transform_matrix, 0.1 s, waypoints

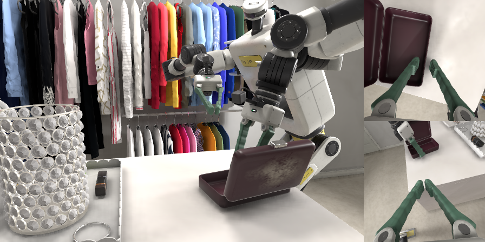R 431 283 1037, 9 81 -57, 99 -11 0, 4. L 452 554 941, 34 6 -94, 17 -99 0, 28. Camera 731 1118 1193, -21 -95 -22, -98 22 0
right matrix: 0.058 0.994 0.090 0.431 0.571 -0.107 0.814 0.283 0.819 0.005 -0.574 1.037; gripper: 0.004
left matrix: 0.925 0.172 0.339 0.452 0.163 -0.985 0.055 0.554 0.344 0.004 -0.939 0.941; gripper: 0.028

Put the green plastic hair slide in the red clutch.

right matrix: 0.058 0.994 0.091 0.431 0.571 -0.107 0.814 0.284 0.819 0.005 -0.573 1.037; gripper: 0.007
left matrix: 0.924 0.175 0.340 0.468 0.164 -0.985 0.062 0.548 0.345 -0.001 -0.938 0.966; gripper: 0.031
